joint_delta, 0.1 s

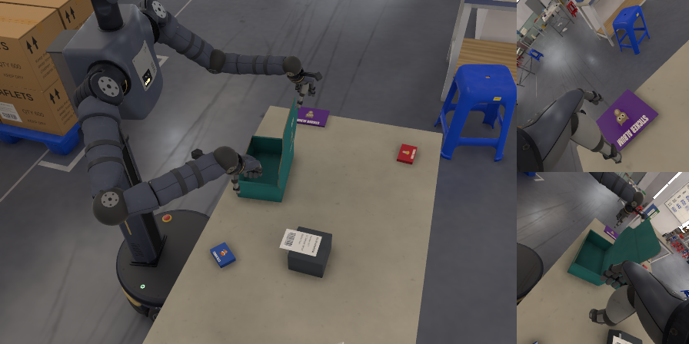R joints 40 64 -52 112 91 -60 -40, 441 -218 203, 1 0 -100, 25 97 0, 59, tips 15 10 124, 21 84 126, 4 84 125, -12 85 121, -27 87 109. L joints 31 24 -22 75 1 -92 78, 593 361 92, -4 -11 -99, -37 -92 11, 96, tips 15 12 123, 24 -106 124, 6 -106 125, -10 -40 66, -22 -39 60. Torso joints 822. Base. Camera 703 -1204 1264, -15 69 -71, 99 14 -7

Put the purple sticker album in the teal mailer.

R500500500500500500500501t500500500i500500500m500500500r500500500l500500500 L535476512428474491552500t500500500i500500500m500500500r500500500l500500500 B500500500
